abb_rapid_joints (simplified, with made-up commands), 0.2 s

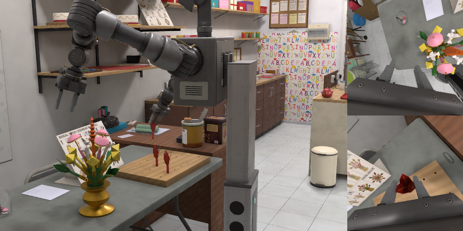R joints 76 72 -113 92 -25 -20 136, 533 -575 251, 52 -11 -85, -51 -84 -21, 42. L joints 125 39 -126 117 -72 0 -57, 533 341 498, 29 17 -94, -57 -76 -31, 51. Torso joints 933. Base. Camera -421 1710 769, 33 -92 -19, -94 -34 -2
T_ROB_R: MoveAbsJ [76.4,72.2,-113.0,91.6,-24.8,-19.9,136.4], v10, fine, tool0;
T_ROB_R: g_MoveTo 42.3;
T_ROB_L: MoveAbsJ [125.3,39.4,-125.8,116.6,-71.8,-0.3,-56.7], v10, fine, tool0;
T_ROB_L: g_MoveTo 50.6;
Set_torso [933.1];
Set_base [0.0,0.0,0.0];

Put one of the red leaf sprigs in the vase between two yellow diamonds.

T_ROB_R: MoveAbsJ [76.9,73.1,-111.3,91.0,-23.3,-10.6,133.1], v150, fine, tool0;
T_ROB_R: g_MoveTo 32.5;
T_ROB_L: MoveAbsJ [125.4,39.5,-125.9,116.6,-71.7,-0.3,-56.7], v10, fine, tool0;
